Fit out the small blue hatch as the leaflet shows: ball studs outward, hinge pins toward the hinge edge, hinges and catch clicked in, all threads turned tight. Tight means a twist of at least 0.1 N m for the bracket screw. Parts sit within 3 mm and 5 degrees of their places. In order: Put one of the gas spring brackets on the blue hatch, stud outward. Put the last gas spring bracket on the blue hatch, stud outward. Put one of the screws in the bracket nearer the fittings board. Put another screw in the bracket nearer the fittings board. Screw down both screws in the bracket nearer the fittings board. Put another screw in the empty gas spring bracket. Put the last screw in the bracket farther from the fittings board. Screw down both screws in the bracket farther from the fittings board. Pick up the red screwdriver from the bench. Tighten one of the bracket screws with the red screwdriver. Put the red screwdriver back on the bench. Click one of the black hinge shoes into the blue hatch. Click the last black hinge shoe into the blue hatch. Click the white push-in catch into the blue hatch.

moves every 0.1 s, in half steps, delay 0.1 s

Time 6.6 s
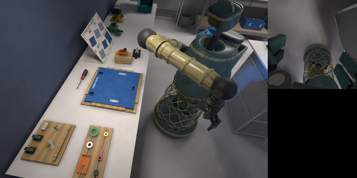C550 R590659337500600500435499576112e525612437

hold
R500496500
R500488500e500488500
R502476500e500476500
R502466500e500464500
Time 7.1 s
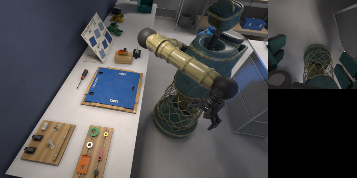C550 R590657337500600500435499576112e525611437

R502458500e500460500
R500448500e502456500
R500450500e502456500
R500456500e500456500
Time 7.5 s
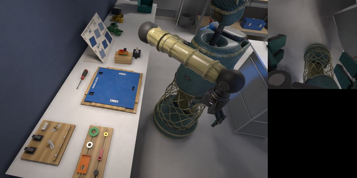C550 R590647337500600500435499576112e525603437

R500458500e500456500
R500458500e500456500
R502458500e500458500
R502458500e500458500
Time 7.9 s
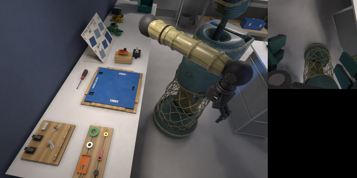C550 R590637337500600500435499576112e526593438

R500458500e500458500
R500456500e500458500
R500458500e500460500
R500460500e500460500
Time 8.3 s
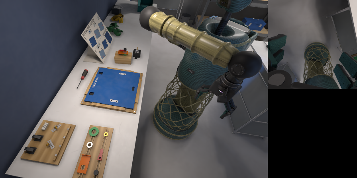C550 R590627337500600500435499576112e526581437

R500462500e500460500
R500462500e500460500
R502462500e500462500
R502462500e500462500
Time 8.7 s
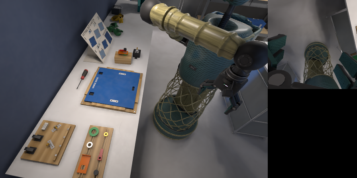C550 R590619337500600500435499576112e526575437

R500462500e498462500
R500468500e496462500
R500478502e496470500
R500490502
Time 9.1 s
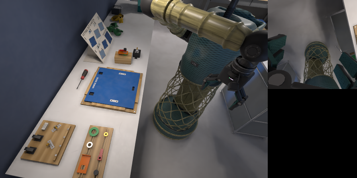C550 R590612337500600500435499576112e525566437

R500496500
hold
hold
hold
hold
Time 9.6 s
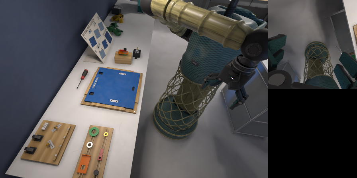C550 R590611337500600500435499576112e525565437

R500500498
R496500496496502500500
R495500491494504501500
R491500487490504501500
R488500481488506501500
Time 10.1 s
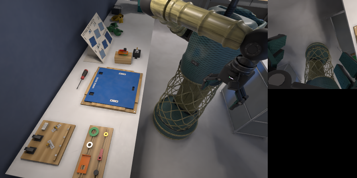C550 R589611336499600498436501577112e525564438

R484500478486508501500
R482498474482508500500
R479496470478508500500
R477494468474510499500
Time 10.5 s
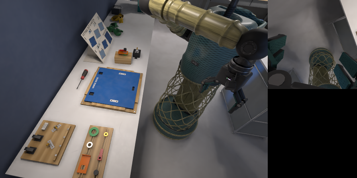C550 R586612331498599487440509580112e523564440

R475494465472510499500
R472490461470510499500
R470484459468510499500e474510522
R470480459464510497500e474510524
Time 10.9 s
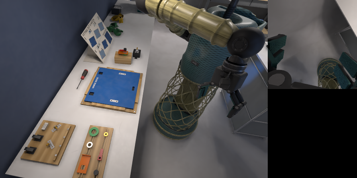C550 R580610322497594465447528580112e518566445

R468476459462508496500
R468470461460506496500
R470464461458504496500
R471458463458502494500
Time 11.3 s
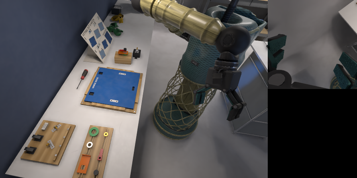C550 R574605314497583444452548573112e514567449

R473454469457500492500e470508537
R478448476455498492500e472506541
R483444484455494492500e472508541
R489440491457490492500e470514541
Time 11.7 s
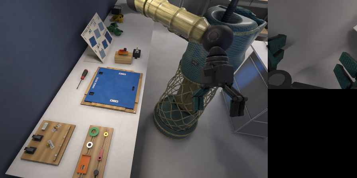C550 R568595307500561421456571554112e508568457

R492440501457486492500e468516543
R495438512457482492500e467516549
R499438526459478492500e469514553
R502440540461474492500e466518559
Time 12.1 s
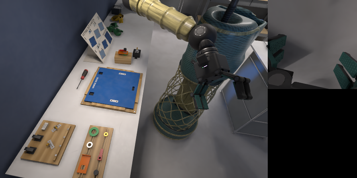C550 R566582307512532406457587524112e501571466

R505446557465472493500e466520565
R503454571469470493500e465522571
R502460585472466495500e466524577
R501472595478464496500
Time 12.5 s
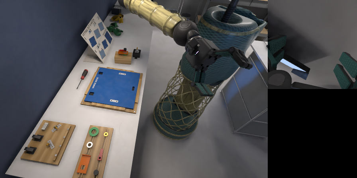C550 R567570319532506405460591492112e494575480

R500490602486464499500e472524586
R499504608492464503500e475522590
R501520615497464508500e479522592
R499534616505466509500e481528589
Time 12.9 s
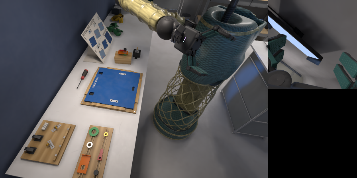C550 R567567340555495417466590472112e488580499

R497548616511468511500e485528587
R493564616517470516500e489528589
R489574615520472520500e494528586
R483582613526476523500e498526582
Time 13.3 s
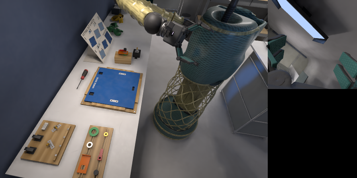C550 R565580369574508433464589471112e484588523

R477590610530480523500e500528580
R471596608534484525500e502530579
R466600605535490528500e507528575
R458600602537496530500e509528575
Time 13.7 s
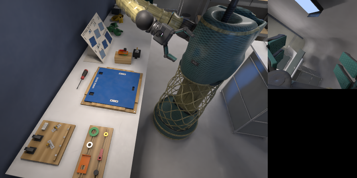C550 R561597391579530446454587482112e484593537

R452598602537500530500e511530571
R446594597537502530500e513526570
R443590595539508532500e516524566
R441584591537512532500e516526560
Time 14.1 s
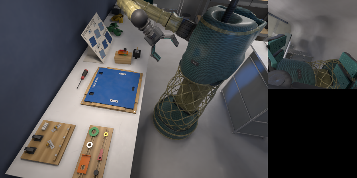C550 R549621416567562460435576508112e488602558

R439578589535514530500e517528556
R438570584535518530500e517526552
R438564582533520529500e519522550
R442556579532520527500e518522544
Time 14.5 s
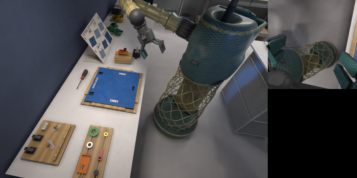C550 R537636433550581470424558531112e491607568

R444548575530522527500e518520542
R447542571526524525500e518524538
R451536566522522524500e518522538
R456530562520522522500e519516534
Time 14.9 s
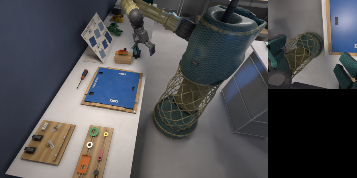C550 R524647450529594481423535553112e495613578

R460524556520520520500e515514530
R467520549516518518500e514514523
R469516545514518517500e512516519
R474512540513516515500e510512517
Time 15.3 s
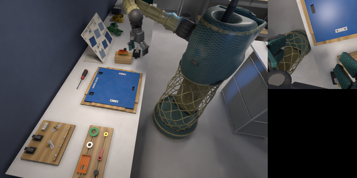C550 R515653463513599491428515568112e499617586

R479510532511514513500
R484508525507512511500
R490504519505508507500
R494502516506504505500
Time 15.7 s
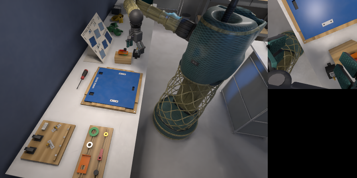C550 R510655470502600498436503577112e502619590

R495500508504504504500
hold
R502500498500500500500
hold
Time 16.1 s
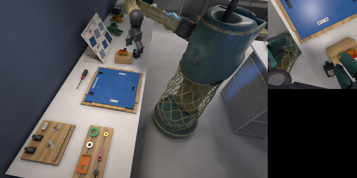C550 R509656472500600500438500579112e502619590

hold
R500498500
hold
hold
R502498498
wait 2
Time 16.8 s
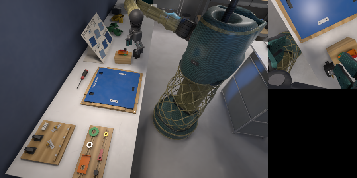C550 R509655472500600500438500578112e502619590

hold
B500500503
B500500511
B500500522
R500500496 B500500533
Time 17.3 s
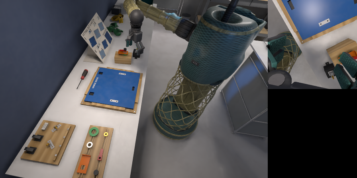C550 R509655468500600500435500576112e499619585

B500500544
R500498496 B500500554
B500500561
R502500496 B500500568
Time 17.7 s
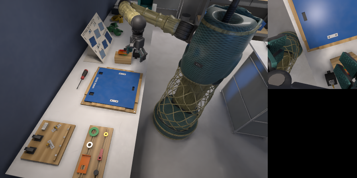C550 R512655448500600500426500567112e488619568

B500500573
B500500576
B500500577
B500500577
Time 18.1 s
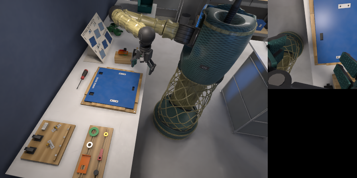C550 R524656417500600500413500549112e474619529

B500500575
B500500571
R502498500 B500500565
B500500556
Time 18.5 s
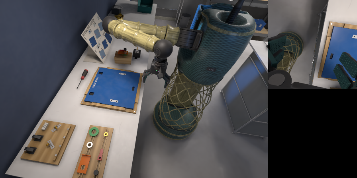C550 R541656390500600500404500528112e468619487

B500500548
B500500538
R500500502 B500500527
B500500516
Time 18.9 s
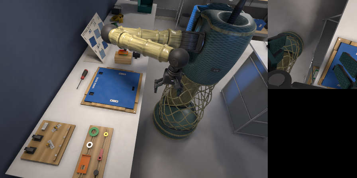C550 R555655375500600500401500515112e469619459

R498498504 B502500505
B508500500
R500500500 B518500499
B530500499
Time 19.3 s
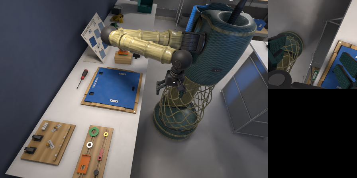C550 R556655372500600500401500513112e470619453

B540500499
B547500499
B554500499
B561500499
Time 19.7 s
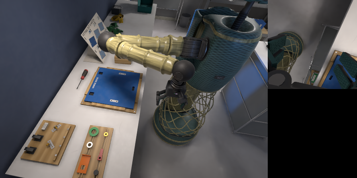C550 R554655353500600500401500513112e468619437

B564500499
B567500499
B566500499
B563500499
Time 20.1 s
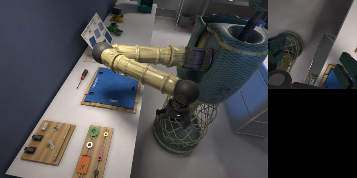C550 R551655325500600500401500514112e465619410

B559500500
B553500500
B546500500
B536500499
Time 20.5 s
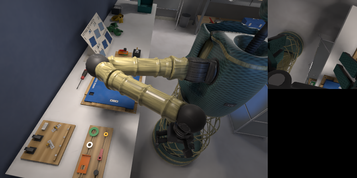C550 R548656300500600500401500514112e462619384

B526500499
B515500500
B505500499
B500500492
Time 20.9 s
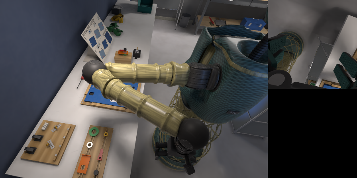C550 R547656291500600500401500514112e461619372

B499500482
B500500471
R500500502 B500500460
B500500450
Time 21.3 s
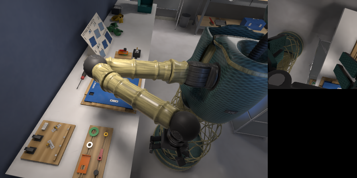C550 R538656300500600500403500522112e460619388

R500498504 B500500442
B500500435
B499500429
B500500425
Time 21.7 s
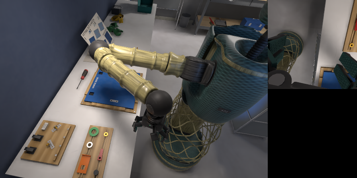C550 R523655320500600500408500538112e460620414

B500500423
R502498500 B500500421
B500500422
B500500424
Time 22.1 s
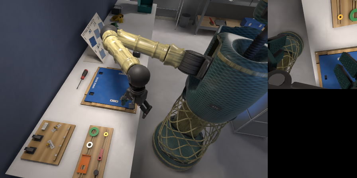C550 R508655351500600500419500559112e469620457

B500500428
R502500498 B500500433
B500500439
B500500448
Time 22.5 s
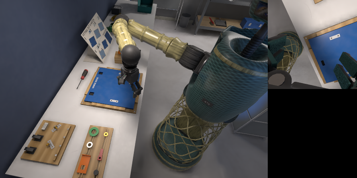C550 R501655382500600500433500575112e486620496

B500500457
R500500496 B500500467
B500500478
R500500496 B500500489
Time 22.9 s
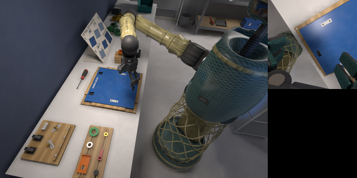C550 R500655399500600500443500582112e500620516

R501498494
hold
hold
R502500500
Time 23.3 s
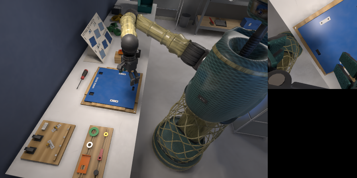C550 R500655400500600500444500583112e502619519

hold
hold
R498500498
R489504493
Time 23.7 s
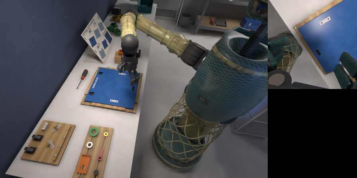C550 R500655400500600500444500583112e502619519

R473510483500498500500
R445522467500494500500
R420532454500494500460
R405540447500492500460
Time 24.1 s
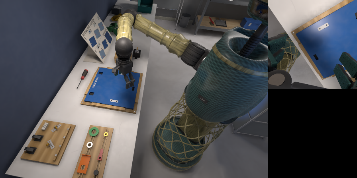C550 R489660394501600500441500581109e498618513

R397540442500492502460e459494444
R395542440500492502461e458500440
R393542439500492502500
R393542439500492502500
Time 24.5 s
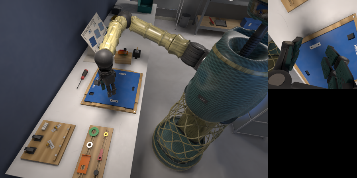C550 R469668383501600500437500578050e491617503

R393542439498492504500
R395542440498490504500e463506426
R395540440500490502500e463510422
R393542439500492502500e466510418
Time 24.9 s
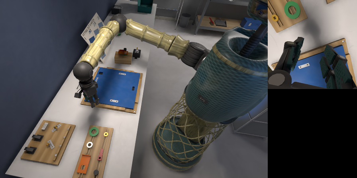C550 R445677370501600500432500573051e482616487

R393542439498492504500e468510415
R395542442498492504500e471512411
R393542439500492502500e473514403
R395542440500492502500e476516397
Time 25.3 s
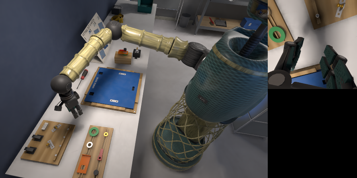C550 R419688356502600500427501568051e473619461

R395542440500492504500e480524396
R401538444500492504500e484530394
R413534449498492504500
R435526462
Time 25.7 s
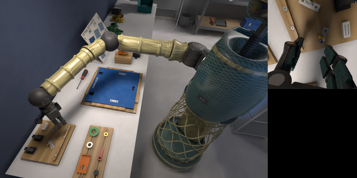C550 R400696345501600500423501564051e470623443

R460514476500498504500
R483506490
hold
hold
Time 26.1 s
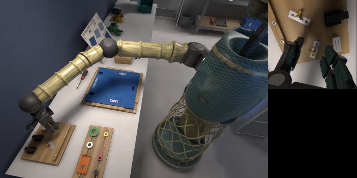C550 R392699341500600500422500563051e470626431

hold
R500524500500498500483
R498548500
R498546500e498530496
